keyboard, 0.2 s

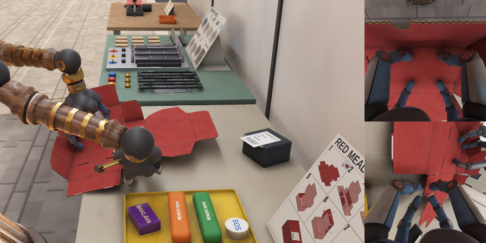R -116 655 1146, -8 63 77, 37 -70 61, 36, tips 0 -27 179, 28 0 178, 0 28 178, -27 0 178. L -295 682 1376, 23 97 3, -76 16 63, 99, tips 0 60 178, 60 1 178, 0 -59 178, -60 1 178. Base. Camera 705, 1 41 91, 100 -3 0

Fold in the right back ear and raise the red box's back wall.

R> a2 r1 w13 L> l2 z2 middle -1 -1 1
